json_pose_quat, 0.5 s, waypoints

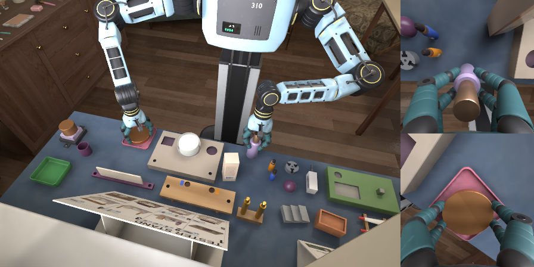R 418 -357 23, 0 -1 -100, 69 -72 0, 75, tips 20 -44 131, 19 47 131, -19 49 131, -19 -45 131. L 398 120 76, 17 0 -99, 0 -100 0, 21, tips 19 18 130, 19 -19 131, -19 -19 131, -19 18 131. Base. Camera 967 46 792, -61 -15 -77, -23 97 0
{"right": {"position": [0.418, -0.357, 0.023], "rotation": [0.003, 0.927, 0.374, -0.001], "gripper": 0.075, "thumb": [0.020, -0.044, 0.131], "index": [0.019, 0.047, 0.131], "middle": [-0.019, 0.049, 0.131], "ring": [-0.019, -0.045, 0.131]}, "left": {"position": [0.398, 0.120, 0.076], "rotation": [0.001, 0.996, -0.001, 0.085], "gripper": 0.021, "thumb": [0.019, 0.018, 0.130], "index": [0.019, -0.019, 0.131], "middle": [-0.019, -0.019, 0.131], "ring": [-0.019, 0.018, 0.131]}, "base": [0.000, 0.000, 0.000]}

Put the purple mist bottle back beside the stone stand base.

{"right": {"position": [0.418, -0.357, 0.025], "gripper": 0.076, "thumb": [0.020, -0.046, 0.131], "index": [0.019, 0.050, 0.131], "middle": [-0.019, 0.051, 0.131], "ring": [-0.019, -0.048, 0.131]}, "left": {"position": [0.399, 0.117, 0.104], "rotation": [0.001, 0.996, 0.005, 0.084], "gripper": 0.006, "thumb": [0.019, 0.005, 0.125], "index": [0.019, -0.001, 0.123], "middle": [-0.019, 0.001, 0.122], "ring": [-0.019, -0.001, 0.123]}}
